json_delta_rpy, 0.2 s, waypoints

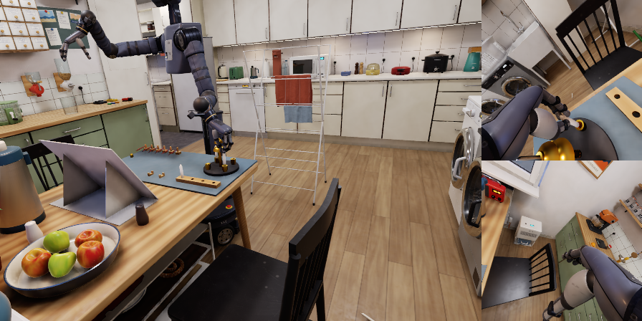R 608 -58 1313, 0 0 -100, 100 0 0, 96, tips 15 -12 123, 21 106 124, 4 106 125, -13 107 122, -28 104 102. L 175 693 879, 1 2 -100, 47 -88 -1, 3, tips 15 -37 124, 24 -54 126, 6 -56 125, -10 -43 56, -22 -42 51. Base. Camera 718 1753 1270, -48 -80 -35, -84 53 -7

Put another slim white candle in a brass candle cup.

{"right": {"position": {"x": -0.3, "y": -0.4, "z": 0.2}}, "left": {"position": {"x": 0.4, "y": -0.5, "z": -4.2}, "rotation": {"roll": 1.4, "pitch": -1.1, "yaw": 0.0}, "grip": 0.00, "thumb": {"thumb_x": 1.5, "thumb_y": -11.6, "thumb_z": -3.8}, "index": {"index_x": -1.7, "index_y": 6.2, "index_z": -2.2}, "middle": {"middle_x": -0.2, "middle_y": 5.8, "middle_z": -2.8}, "ring": {"ring_x": -0.1, "ring_y": -0.3, "ring_z": -0.3}, "little": {"little_x": 0.6, "little_y": 0.4, "little_z": 0.5}}}
